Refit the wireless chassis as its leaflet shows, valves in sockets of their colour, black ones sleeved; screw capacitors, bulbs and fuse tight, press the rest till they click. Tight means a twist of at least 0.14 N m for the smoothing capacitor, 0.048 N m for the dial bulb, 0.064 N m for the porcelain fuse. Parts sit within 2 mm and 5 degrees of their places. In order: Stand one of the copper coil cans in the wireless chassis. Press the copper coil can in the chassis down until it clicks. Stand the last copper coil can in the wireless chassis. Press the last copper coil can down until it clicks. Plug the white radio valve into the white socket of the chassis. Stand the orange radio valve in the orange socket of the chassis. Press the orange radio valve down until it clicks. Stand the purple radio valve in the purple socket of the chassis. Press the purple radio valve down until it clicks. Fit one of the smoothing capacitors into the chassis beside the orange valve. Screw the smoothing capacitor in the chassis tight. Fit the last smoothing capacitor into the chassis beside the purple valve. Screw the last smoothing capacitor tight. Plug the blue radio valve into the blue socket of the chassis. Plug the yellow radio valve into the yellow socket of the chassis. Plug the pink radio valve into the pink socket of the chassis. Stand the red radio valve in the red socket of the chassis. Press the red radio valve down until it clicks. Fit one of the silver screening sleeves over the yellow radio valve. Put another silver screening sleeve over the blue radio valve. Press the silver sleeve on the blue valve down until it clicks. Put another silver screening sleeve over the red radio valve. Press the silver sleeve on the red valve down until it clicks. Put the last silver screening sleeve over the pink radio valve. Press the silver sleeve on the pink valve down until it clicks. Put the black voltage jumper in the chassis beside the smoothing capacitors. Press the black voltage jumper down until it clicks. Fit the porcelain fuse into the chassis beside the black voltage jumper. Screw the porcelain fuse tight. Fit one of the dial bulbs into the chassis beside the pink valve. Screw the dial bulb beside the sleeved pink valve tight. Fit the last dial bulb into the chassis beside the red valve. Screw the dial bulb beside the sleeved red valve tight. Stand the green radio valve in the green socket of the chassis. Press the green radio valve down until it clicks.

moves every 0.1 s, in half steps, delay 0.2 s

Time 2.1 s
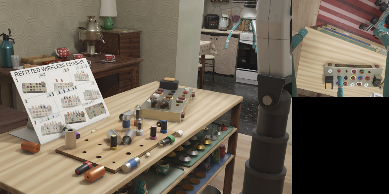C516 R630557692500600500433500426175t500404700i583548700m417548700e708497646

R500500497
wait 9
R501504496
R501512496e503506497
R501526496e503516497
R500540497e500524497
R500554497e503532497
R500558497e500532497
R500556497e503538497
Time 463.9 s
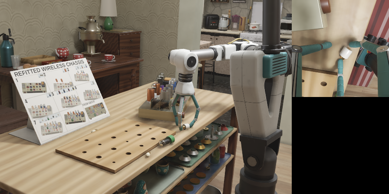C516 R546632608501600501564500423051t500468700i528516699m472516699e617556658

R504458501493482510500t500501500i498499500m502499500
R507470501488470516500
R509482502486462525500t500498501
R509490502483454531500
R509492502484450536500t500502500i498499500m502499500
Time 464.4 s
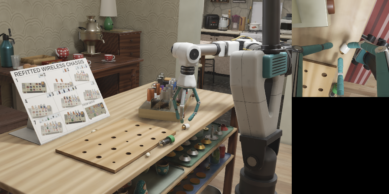C516 R546624608497600498570501429045t500471700i525514699m475514699e622554659

R507494504485448538500i499500500m501499500
R509494502488448540500
R509496502489448542500
R507496504492450544500
R509498502494454543500
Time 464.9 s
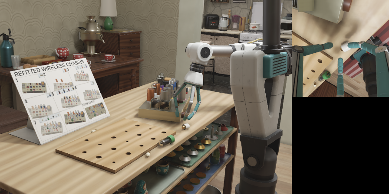C516 R547622608475595481590515458043t500472700i524514699m476514699e648557656

R507498504495456544500t500502499m501500500
R509498502498458544500t500506499i494496499m506497499
R507498504500460545500t500501500i500500501m500500501
R507500501501462547500i500500501m500500501
R507500501502464545500i501501501
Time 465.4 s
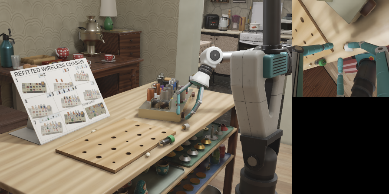C516 R547621608456584466590542487037t500476699i522513699m479512699e667558649

R507502501502468545500
R506500503505470545500
R506502503505472545500
R507502501507474544500
R507502501508476542500
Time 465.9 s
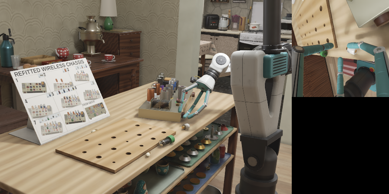C516 R548619607442568455573567508040t500474700i522513700m477513700e678557643

R507502501508478542500
R507502501508480542500
R507504501508482539500
R506506500507484534500
R504508498507488525500
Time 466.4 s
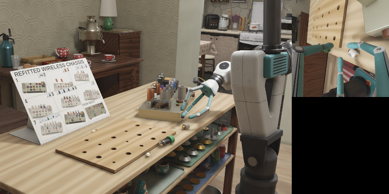C516 R548618608433552448549585521040t500474700i522513700m477513700e683556640

R501508499504494517500
R501504499
hold
R500500497501500501500
hold
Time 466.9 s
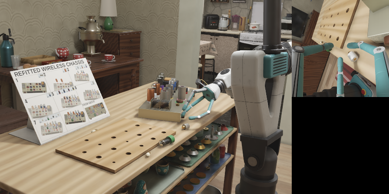C516 R549619608429544445535590527040t500474700i522513700m477513700e684556639

R500502497
R503514494
R507532490
R508550488500498500500
R507560490
R504556493
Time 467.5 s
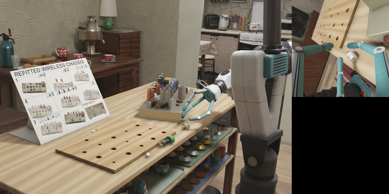C516 R549621607429544445534590527040t500474700i522513700m477513700e684557639

R503548494
R501532496
hold
hold
hold
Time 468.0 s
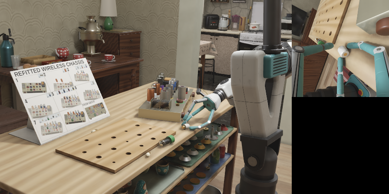C516 R550631606429543444534590527040t500474700i522513700m477513700e682561640

Rt500504500i496498500m505498500
Rt500510500i495497500m506497500
Rt500510500i495497500
Rt500505500i495497500m505497500
Ri497499499m503499499
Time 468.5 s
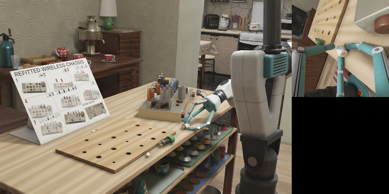C516 R550631606429544444534590527026t500482700i518510700m482510700e682561640

Rt500504498i493496497m508496497
Rt500508497i488494495m513493495
Rt500509497i485493495m515492495
R500498497
R500488497m514494495
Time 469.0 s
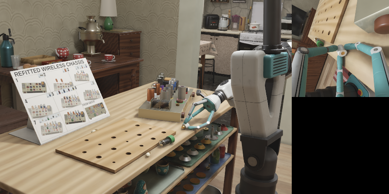C516 R550631606429544444534590527020t500486698i516508699m484508699e682561640

R500476497m515494495
R500462497
R500452497m515495495
R500448497
R500454497
